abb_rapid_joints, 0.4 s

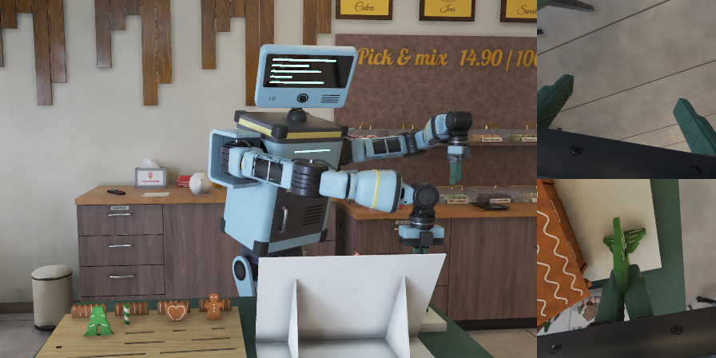R joints 97 5 -93 54 -92 84 -96, 579 -42 953, -1 0 -100, 58 81 0, 7. L joints 111 72 -78 102 97 -108 52, 415 431 1151, -1 -1 -100, -35 94 0, 110. Torso joints 494. Base. Camera 1323 -1241 1367, -75 65 -12, 66 76 0
T_ROB_R: MoveAbsJ [97.1,5.1,-93.4,53.5,-92.4,83.5,-95.5], vmax, fine, tool0;
T_ROB_R: g_MoveTo 6.7;
T_ROB_L: MoveAbsJ [110.6,72.1,-77.7,102.3,97.1,-108.3,52.4], vmax, fine, tool0;
T_ROB_L: g_MoveTo 110.0;
Set_torso [494.0];
Set_base [0.0,0.0,0.0];

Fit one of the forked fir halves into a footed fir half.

T_ROB_R: MoveAbsJ [95.6,4.6,-93.9,52.4,-93.1,82.0,-96.0], vmax, fine, tool0;
T_ROB_R: g_MoveTo 7.7;
Set_base [-0.1,-0.1,0.0];
